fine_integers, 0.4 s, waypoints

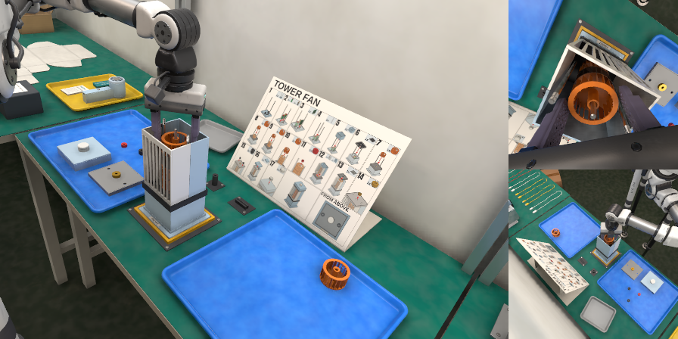R 537 -101 217, 1 0 -100, -49 87 0, 66. Base. Camera 36 -550 607, 74 38 -56, 52 -84 13
53690,-10111,21725,-8017,30274,35,6559,0,0,0

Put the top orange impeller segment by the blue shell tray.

53693,-10118,21775,-8015,30266,-35,6159,-12,7,0
